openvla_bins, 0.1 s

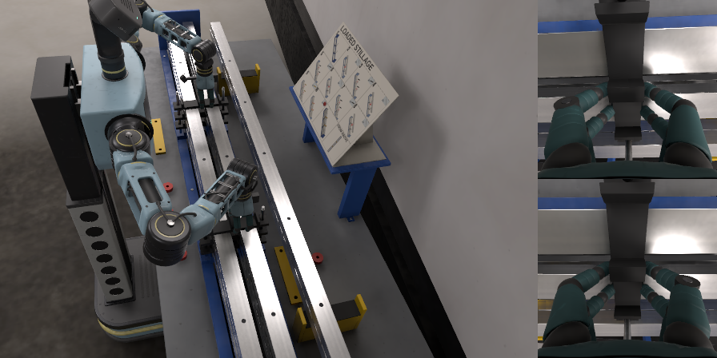R -88 133 1321, -7 67 74, -27 -72 64, 33, tips 19 -24 130, 19 25 130, -19 25 130, -19 -25 131. L -247 -304 1702, -8 67 74, -22 -73 64, 33, tips 19 23 130, 19 -26 130, -19 -25 130, -19 25 130. Base. Camera 1265, 8 -67 -74

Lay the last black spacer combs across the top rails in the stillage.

128 128 128 128 128 128 73 128 122 129 128 136 130 128 137 131 128 120 130 128 128 128 128 128 128 75 128 134 129 128 120 130 128 120 130 128 135 130 128 128 128
